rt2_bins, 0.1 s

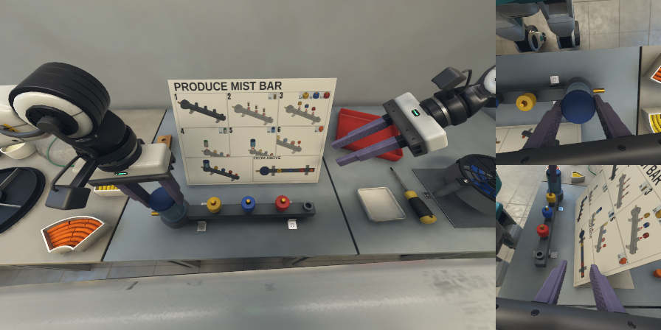R 406 -255 161, 9 68 -72, 99 -13 0, 45. L 315 185 121, 0 0 -100, -6 100 0, 59. Base. Head -3 54. Camera 143 -3 486, 59 -3 -81, -5 -100 0

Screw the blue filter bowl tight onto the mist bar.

0 128 128 128 128 128 128 165 128 128 128 128 128 113 145 128 128 128 128 128
